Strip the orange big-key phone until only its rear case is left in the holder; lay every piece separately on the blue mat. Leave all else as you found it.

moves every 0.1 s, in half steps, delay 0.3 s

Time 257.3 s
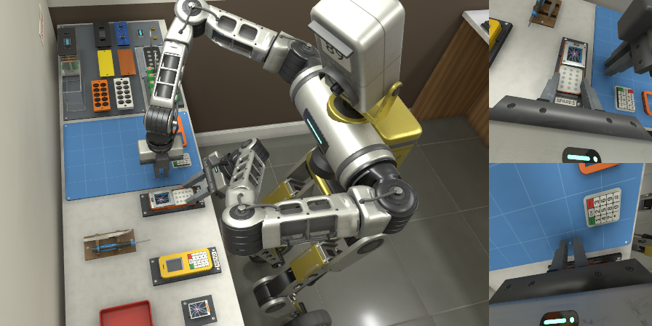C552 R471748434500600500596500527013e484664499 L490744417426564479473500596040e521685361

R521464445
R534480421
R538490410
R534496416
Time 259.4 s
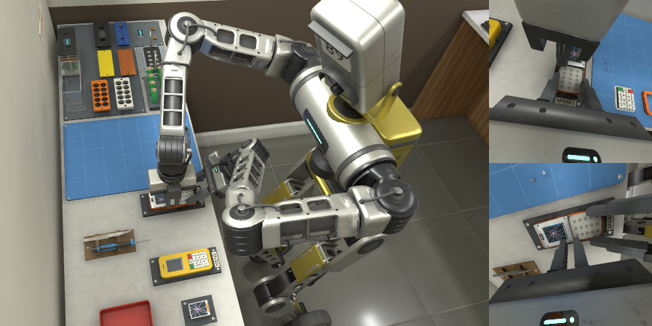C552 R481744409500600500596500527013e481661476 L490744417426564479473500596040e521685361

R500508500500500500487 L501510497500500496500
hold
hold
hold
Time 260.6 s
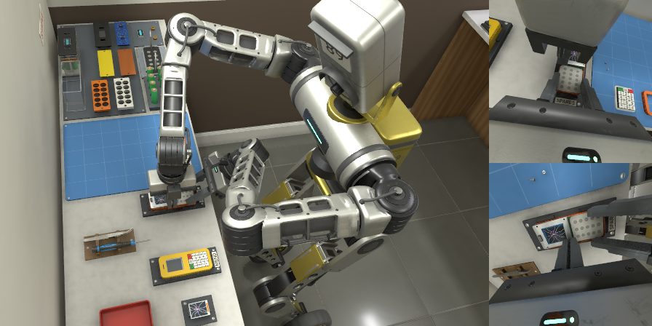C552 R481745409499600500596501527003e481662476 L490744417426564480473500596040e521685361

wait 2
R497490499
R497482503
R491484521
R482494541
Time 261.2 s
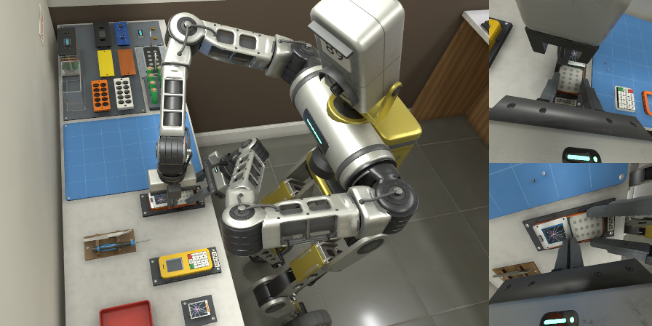C552 R481744409500600500596500527003e481661476 L490744417426564480473500596040e521685361

R469502564
R463510576
R469518570
R477524552502500499500
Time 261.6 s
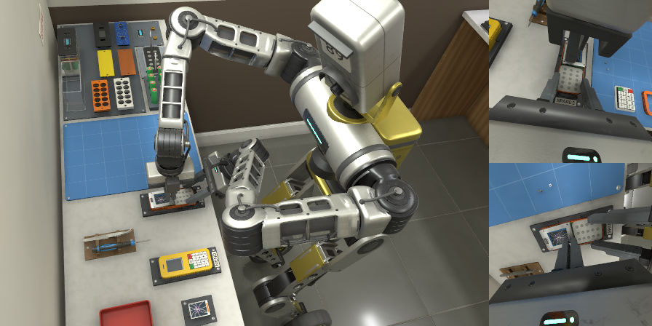C552 R479742414499600500596501527003e482660481 L490744417426564480473500596040e521685361

R487526528
R495524508
R500516500500500500500
R499506498500500500510
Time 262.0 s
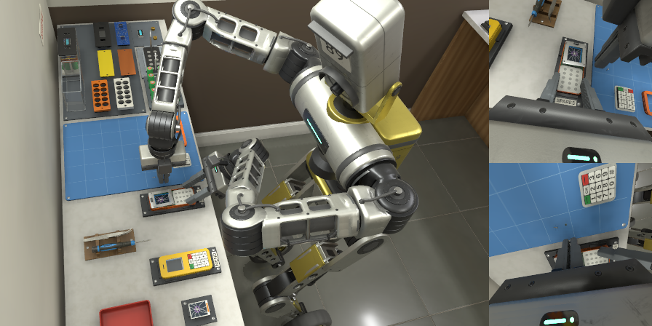C552 R473745428500600500596500527003e483662494 L490744417426564480473500596040e521685361

Re500492496
hold
hold
R500500500
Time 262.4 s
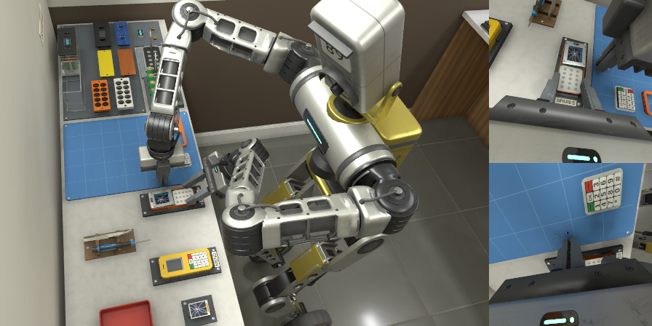C552 R472748429500600500596500527013e483663494 L490744417426564480473500596040e521685361

hold
hold
hold
hold
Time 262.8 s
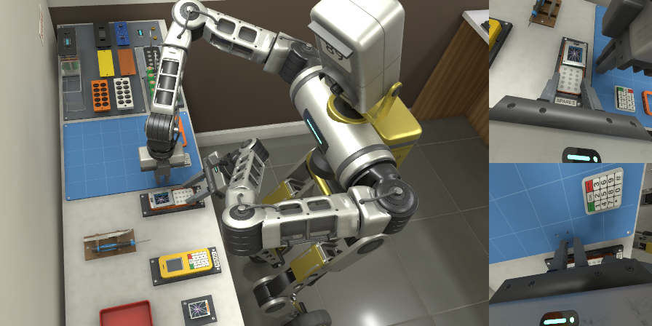C552 R472748429500600500596500527013e483663494 L490744417426564480473500596040e521685361

R498480490
R498462477
R493466449
R491480426
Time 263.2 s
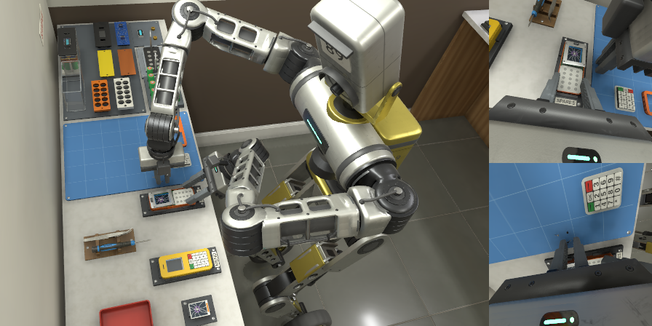C552 R472748429500600501596500527013e483663494 L490744417426564479473500596040e521685361

R491488416
R493494421
R495508442
R496518467
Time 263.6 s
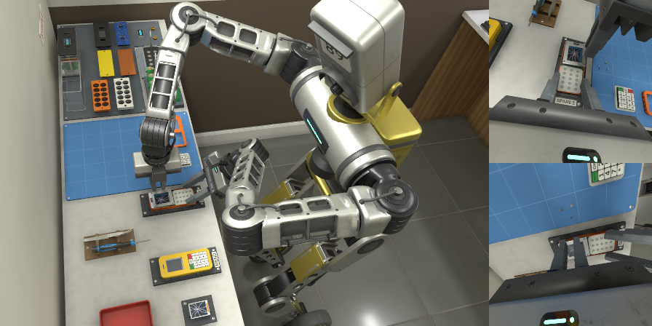C552 R471741417500600501596500527013e482661486 L490744417426564479473500596040e521685361

R497514486
hold
hold
hold
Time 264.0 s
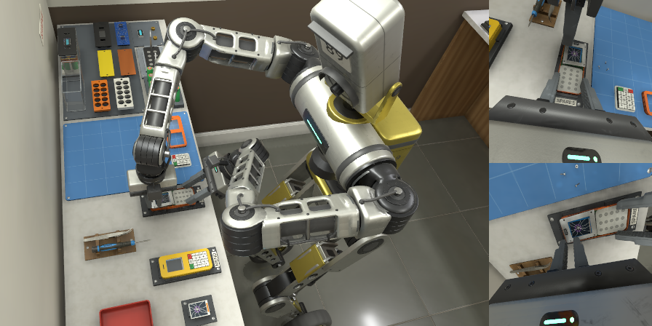C552 R470743406500600501596500527013e481663473 L490744417426564479473500596040e521685361

R498502501
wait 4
R502508499
R503516501
R503516501499502498500
R500510500
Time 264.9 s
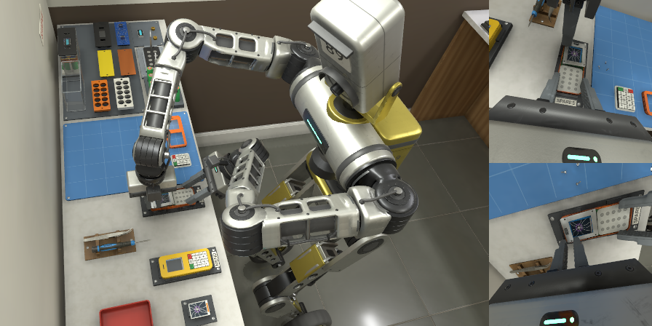C552 R470743406500600500596500527013e481664473 L490744417426564479473500596040e521685361

R500508500500500500500
hold
R500508500500500500487
hold
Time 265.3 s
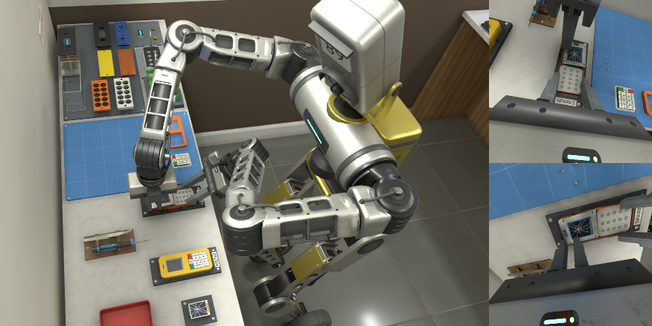C552 R470745406500600500597500526013e481665473 L490744417426564479473500596040e521685361

hold
hold
hold
hold
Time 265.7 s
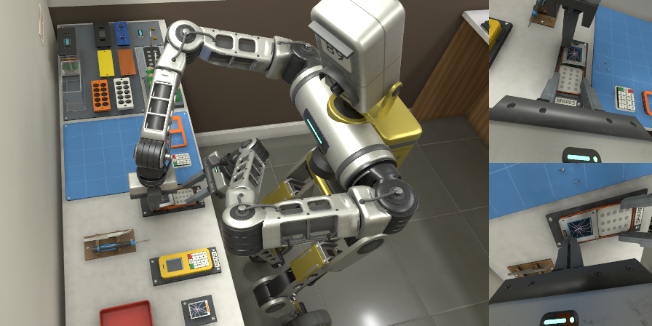C552 R470745406500600500596500526003e481665473 L490744417426564479473500596040e521685361

R499506503
R499500503
R501498502
R500498500
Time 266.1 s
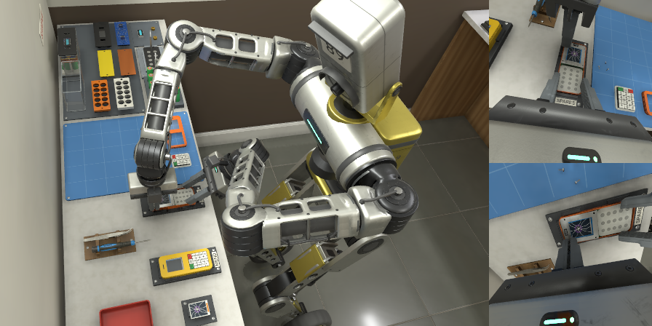C552 R470745406500600500596500526003e481665473 L490744417426564479473500596040e521685361

hold
hold
hold
hold
L500500500500500500500
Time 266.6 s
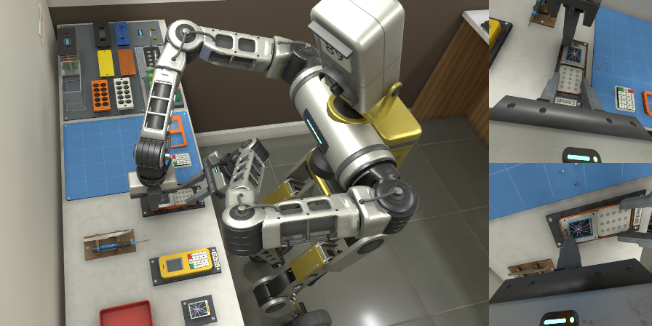C552 R470745406500600500596500526000e481665473 L490744417426564479473500596040e521685361

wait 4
R516496513 L500506500501500497500
R532494526500498500500 L499512498500500496500e498490501
R540496536
R539500534
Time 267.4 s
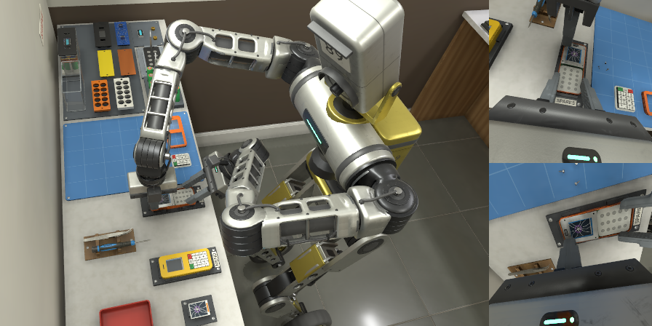C552 R470745406500600500596500526000e481664473 L490744417426564479473500596040e521685361

R526506522 L499510498501500497500
R513514510
R504512505
R500506504
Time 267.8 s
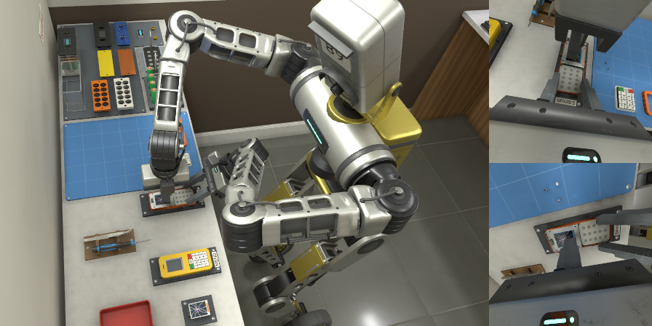C552 R478744413500600500596500527000e481662480 L490744417427565479473500596040e521683361

R498506505
hold
hold
R497504503502500499513
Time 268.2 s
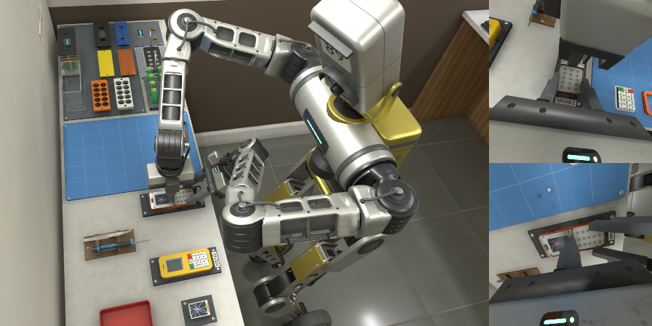C552 R480745414500600500596500527000e481662481 L490744417427565480473500596040e521683361

R490498497
R482490488
R472488472
R462494463
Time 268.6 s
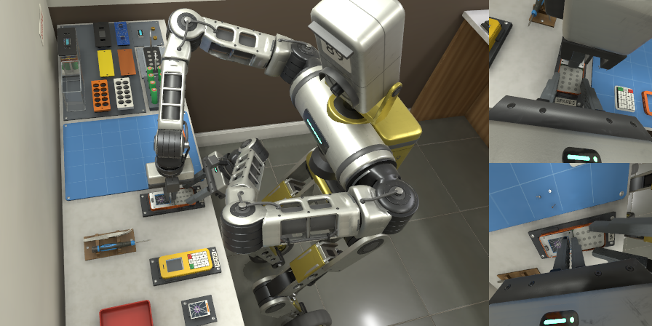C552 R479745415500600500596500527013e481662481 L490744417427565480473500596040e521683361

R465498466
R473498474
R484500487
hold
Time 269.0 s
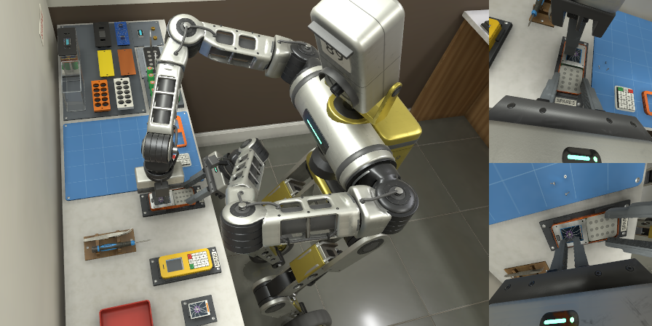C552 R473743409500600501596500527013e481663477 L490744417427565480473500596040e521683361

R497500499
hold
hold
hold
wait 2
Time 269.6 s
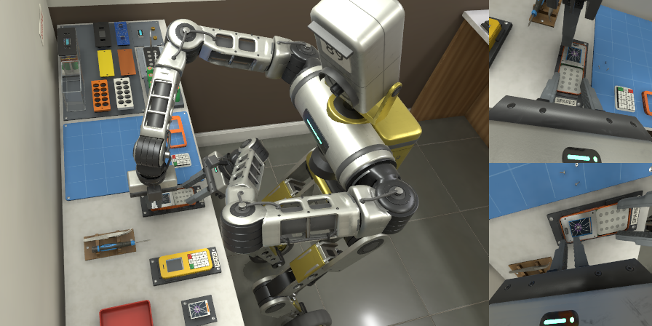C552 R470743406500600500596500527013e481664473 L490744417427565480473500596040e521683361

hold
R520502518
R541504533
R546504540498502501500e502482538
R539504534
R525510520
R510516509
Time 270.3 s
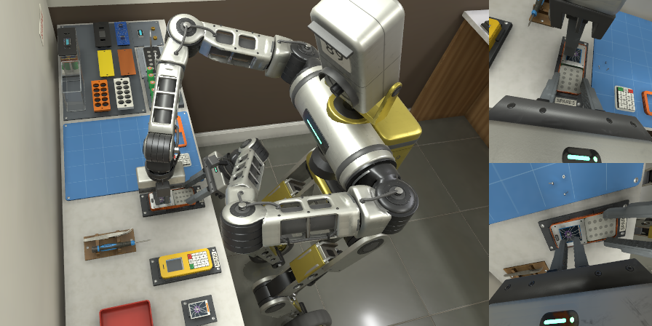C552 R476743411500600500596500527013e481663477 L490744417427565480473500596040e521683361

R501512502
R496504500
R495502498
R495502498
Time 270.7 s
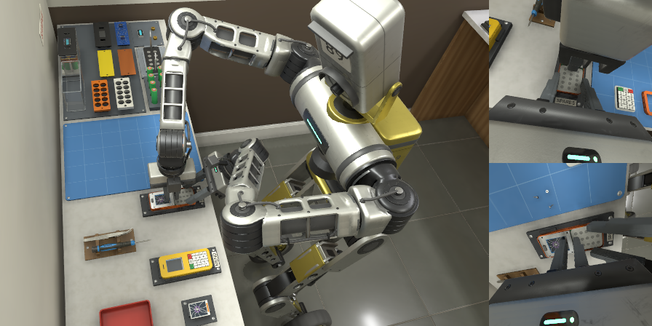C552 R480746415500600500596501527013e481662481 L490744417427565480473500596040e521683361

hold
hold
R500500500
R503500501
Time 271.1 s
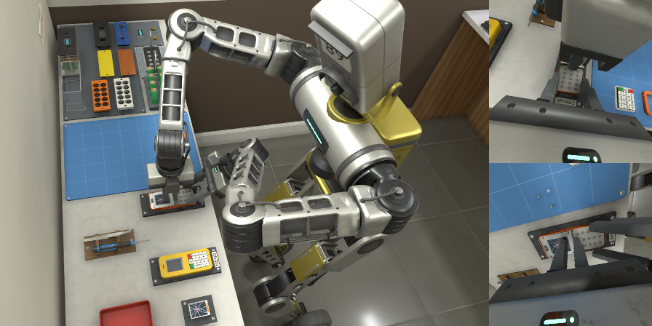C552 R479746414500600500596500527013e481662481 L490744417427565480473500596040e521683361

hold
hold
hold
hold
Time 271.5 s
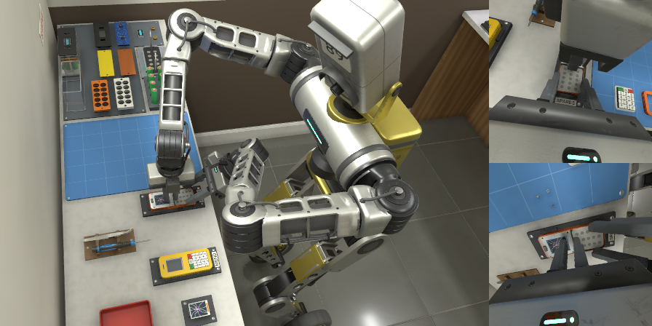C552 R480746415500600500596500527013e481662481 L490744417427565480473500596040e521683361

hold
R490492491
R478482481
R465484471
R458492465
R465500471502500499500
R477504479
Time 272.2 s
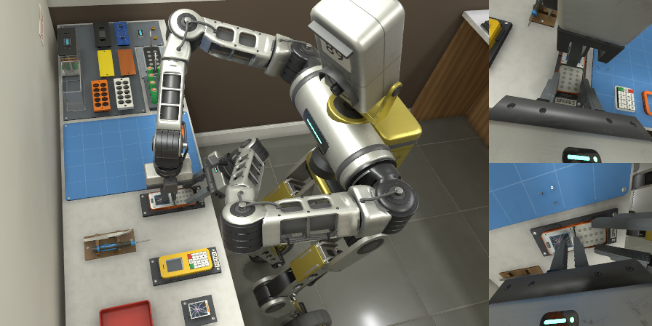C552 R478744413500600500596500526013e481662480 L490744417427565480473500596040e521683361

R487504490
hold
hold
hold
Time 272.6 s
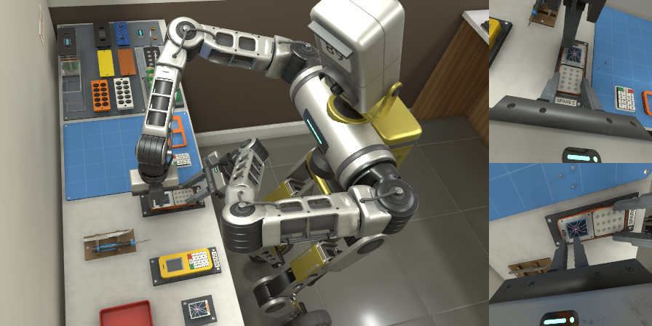C552 R470743406500600501596500527013e481664473 L490744417427565480473500596040e521683361

R499502498
hold
hold
hold
hold
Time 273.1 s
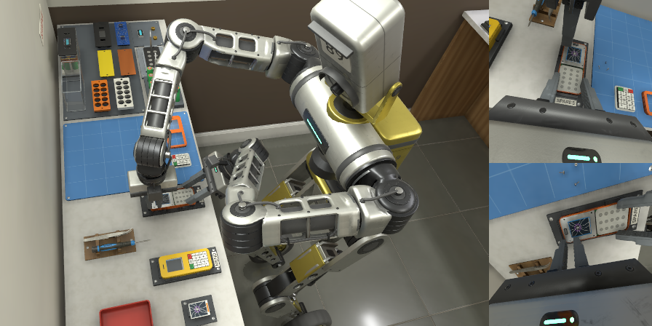C552 R470743406500600500596500527013e481664473 L490744417427565480473500596040e521683361

R498508501499498498500
R498514501
R497514499
R499510498
hold
R500504500
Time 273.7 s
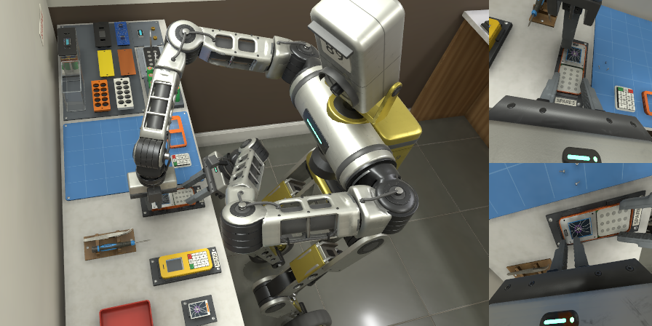C552 R470745406501600500596499527013e481665473 L490744417427565480473500596040e521683361

R500504500500500500487
hold
hold
hold
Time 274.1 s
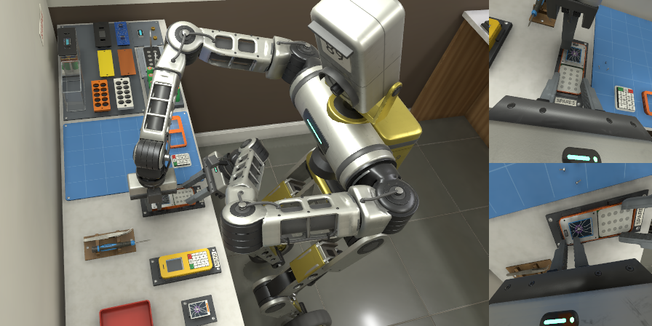C552 R470745406500600500596500527008e481665473 L490744417427565480473500596040e521683361

hold
hold
hold
R498498501
R498494501
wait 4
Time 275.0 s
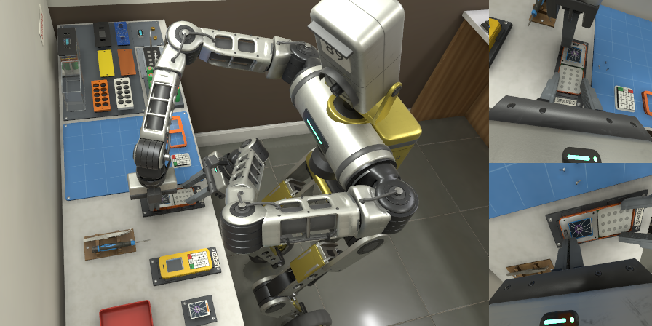C552 R470745406500600500596500527003e481665473 L490744417427565480473500596040e521683361

hold
R498502501
R500506500
hold
R500504500500500500510
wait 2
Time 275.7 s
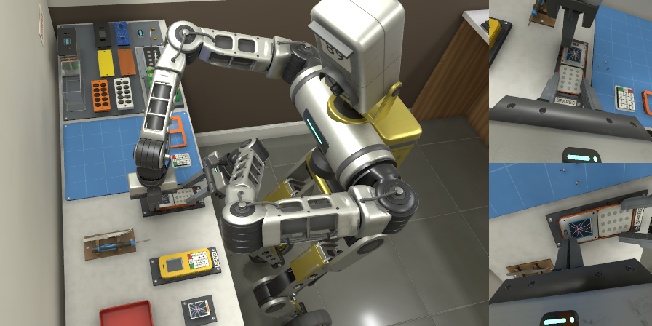C552 R470745406500600500596500527003e481665473 L490744417427565480473500596040e521683361

hold
R498498501
R498476507
R499456520
R501460553
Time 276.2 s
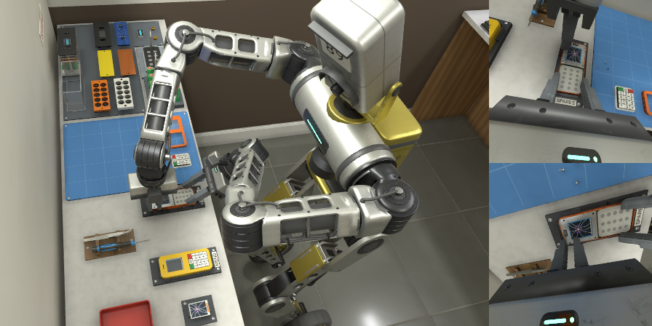C552 R470745406500600500596500527013e481665473 L490744417427565480473500596040e521683361

R504478588e507474585 L499508498
R506492603 L503488490e500482489
R505496597 L506468476500500496500e501452480
R504496578e512498549 L506460444503500490500e514438441
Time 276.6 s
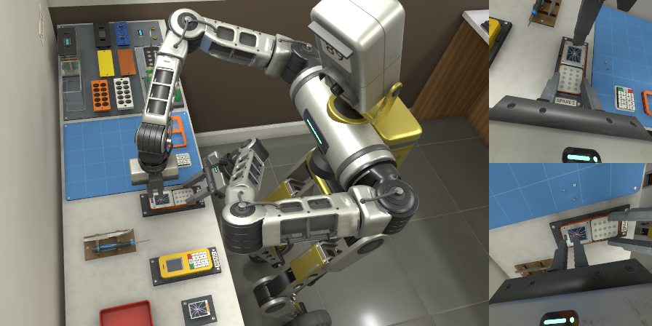C552 R470738414500600500596500527013e481661480 L490744417427565480473500596040e521683361

R503496557e515500554 L505470414507500480500
R503498529e509506533 L491480399510500466500
R502502510e503500507 L472484401511500455500
Re499500498 L446486416513500456500
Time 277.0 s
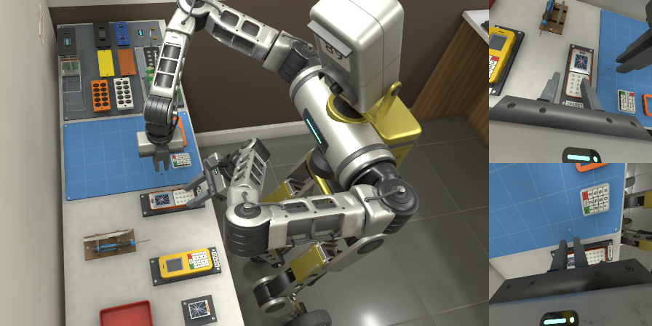C552 R472737433500600500596500527013e485658499 L491738409431569481473500596040e522675355

L426490432512500463486
L409494447510500470500
L403498460507500474500
L408508467505500479500
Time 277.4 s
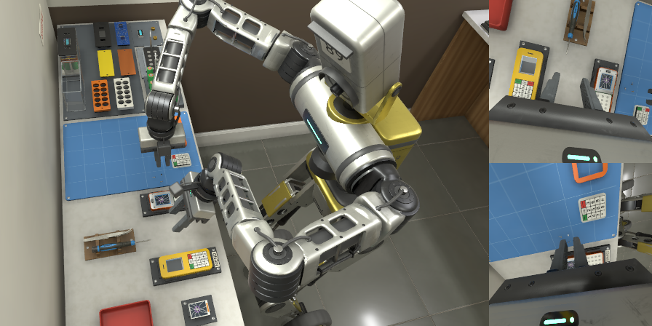C552 R472737436500600500596500527013e486659503 L482735389455588488473500596040e533667333

L418518472504500481500
R500500500 L448532482502500489500
L478540493500502496500
L496530500
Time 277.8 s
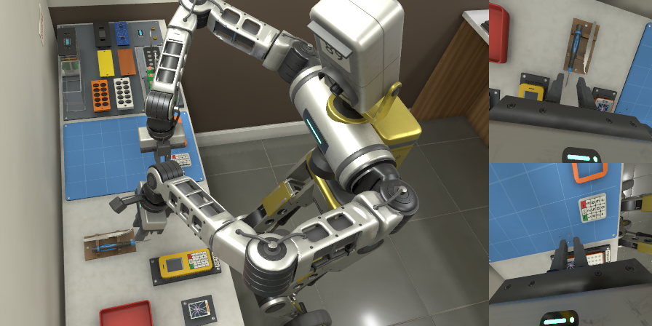C552 R472737436500600500596500527013e486659503 L462735381472596492472499596026e531669336

hold
L500502500
hold
hold
